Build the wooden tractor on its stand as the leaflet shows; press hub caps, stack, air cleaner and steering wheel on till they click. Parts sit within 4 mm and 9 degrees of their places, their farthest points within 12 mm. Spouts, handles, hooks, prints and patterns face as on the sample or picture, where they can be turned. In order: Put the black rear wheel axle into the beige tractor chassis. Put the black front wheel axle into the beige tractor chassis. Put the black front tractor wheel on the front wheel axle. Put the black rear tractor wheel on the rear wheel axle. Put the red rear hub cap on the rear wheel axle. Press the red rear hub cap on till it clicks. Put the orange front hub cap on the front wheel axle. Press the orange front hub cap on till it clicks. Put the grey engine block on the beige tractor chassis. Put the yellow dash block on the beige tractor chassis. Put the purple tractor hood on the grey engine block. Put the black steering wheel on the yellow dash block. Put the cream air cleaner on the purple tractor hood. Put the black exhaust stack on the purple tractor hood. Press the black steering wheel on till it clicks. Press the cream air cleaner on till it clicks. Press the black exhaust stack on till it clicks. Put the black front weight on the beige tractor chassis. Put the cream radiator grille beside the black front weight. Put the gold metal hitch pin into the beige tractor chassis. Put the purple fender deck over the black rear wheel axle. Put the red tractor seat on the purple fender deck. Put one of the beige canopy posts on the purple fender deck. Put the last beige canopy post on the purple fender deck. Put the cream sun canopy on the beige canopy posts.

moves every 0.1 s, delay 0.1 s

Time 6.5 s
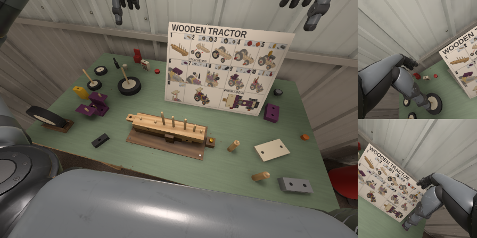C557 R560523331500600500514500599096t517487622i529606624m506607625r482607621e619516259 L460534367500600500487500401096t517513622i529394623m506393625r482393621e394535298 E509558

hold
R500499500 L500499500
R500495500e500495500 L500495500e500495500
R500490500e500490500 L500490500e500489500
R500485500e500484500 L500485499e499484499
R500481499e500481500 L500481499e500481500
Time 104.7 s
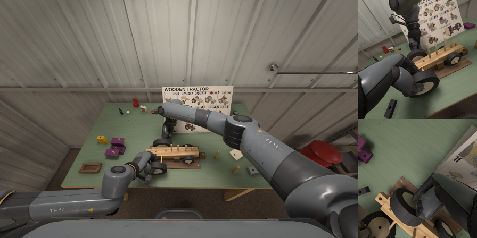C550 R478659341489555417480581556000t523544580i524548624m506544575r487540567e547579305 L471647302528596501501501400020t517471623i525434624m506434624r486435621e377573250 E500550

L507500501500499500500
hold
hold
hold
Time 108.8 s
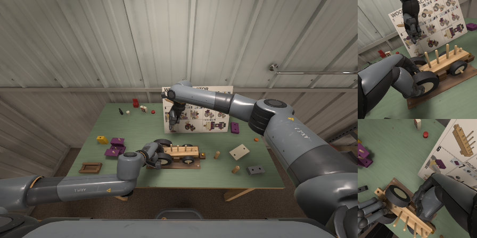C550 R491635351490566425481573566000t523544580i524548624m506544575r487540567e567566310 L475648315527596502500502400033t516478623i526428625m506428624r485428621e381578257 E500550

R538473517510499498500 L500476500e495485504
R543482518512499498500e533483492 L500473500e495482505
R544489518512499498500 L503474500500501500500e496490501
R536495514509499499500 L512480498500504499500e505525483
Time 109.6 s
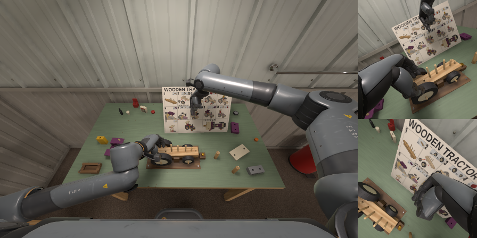C550 R519622364493584445482553583000t523544580i524548624m506544575r487540567e590556304 L477632315528596501496502400033t516478623i526428625m506428624r485427621e385590243 E500550

R521499509506500499500 L489493504501500502500e558550450
R534501513509499499500 L481493508500503503500e555536463
R545500517513499499500 L475491513500507504500e543524482
R550499517514500498500 L468492517501510505500e517510501
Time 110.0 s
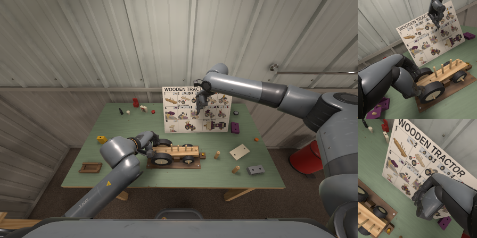C550 R529622369495589454482544588000t523544580i524548624m506544575r487540567e596555301 L471629317526597500495502400033t516478623i526428625m506428624r485427621e407611223 E500550

R549500513514500498500 L461496521501512506500e490497513
R546501504513499498500 L456498524501514507500e475488518
R543502494512499498500 L453499525501515506500e473485519
R541504482511500498500 L453499525502515506500
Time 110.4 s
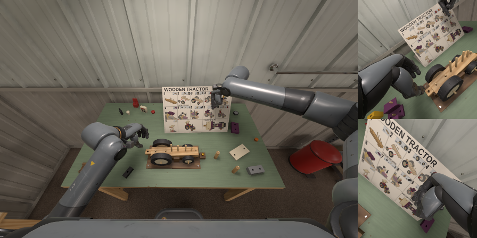C550 R553623375498597475482524595000t523544580i524548624m506544575r487540567e611552287 L452627327517599496474501403033t516478623i526428625m506428624r485427621e404610228 E500550

R539505471511500499500 L454499525503515506500
R537506462510500499500 L454499525503515506500
R534507458509500499500 L454499524503514506500
R529507460507499499500 L457499522503513505500
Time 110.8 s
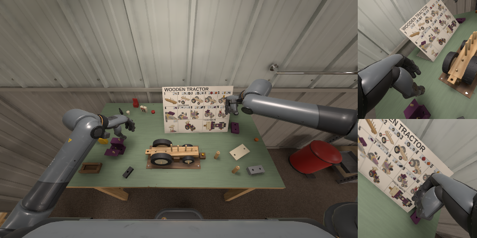C550 R567624365499599490482510598000t523544580i524548624m506544575r487540567e621549273 L434627336509600497456501410033t516478623i526428625m506428624r485427621e396604234 E500550

R524505466506499499500 L462500520502512504500
R517504476504500500500 L469500517502510504500
R511503485502500500500 L477500513502507503500
R505502494 L485501508501504502500
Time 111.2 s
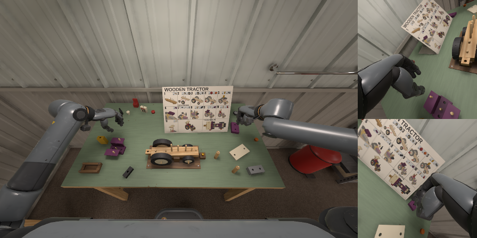C550 R578626351500600499482501598000t523544580i524548624m506544575r487540567e626541257 L417627345502600499440500420033t516478623i526428625m506428624r485427621e391598241 E500550

L491501505501503501500
L496500502
hold
hold
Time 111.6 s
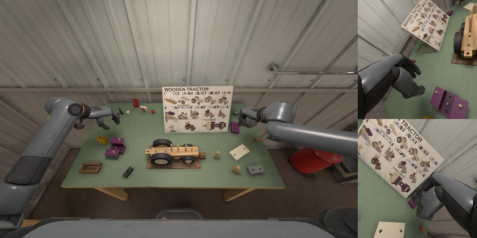C550 R579627349500600500482500598000t523544580i524548624m506544575r487540567e627540255 L413627347500600500436501423033t516478623i526428625m506428624r485427621e390597243 E500550

hold
hold
hold
L501502505
L505505515502499500500
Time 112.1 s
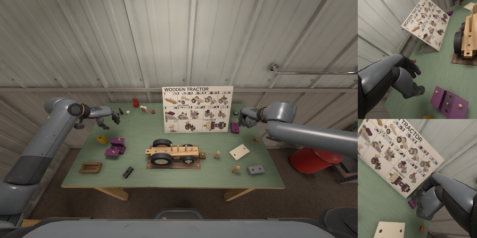C550 R579627349500600500482500598000t523544580i524548624m506544575r487540567e627541255 L413627348500600500436500423033t516478623i526428625m506428624r485427621e390597244 E500550

L510508528504498500500
L516512541506498501500
L522513552509499502500
L529513560511500504500e519501542
